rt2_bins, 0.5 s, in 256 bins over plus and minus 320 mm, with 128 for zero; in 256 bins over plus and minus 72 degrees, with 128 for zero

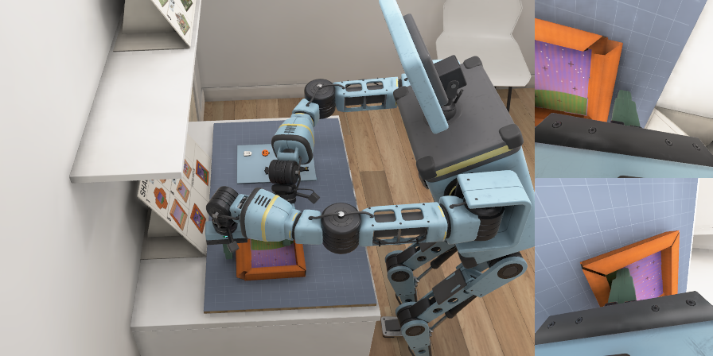R 519 105 27, -1 48 -88, -3 88 48, 0. L 685 151 35, 0 0 -100, 100 3 0, 0. Base. Camera 571 1129 1279, 0 -72 -70, -100 3 -2

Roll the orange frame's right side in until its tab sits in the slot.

0 128 128 128 128 128 128 255 116 128 129 129 116 128 255 128 128 128
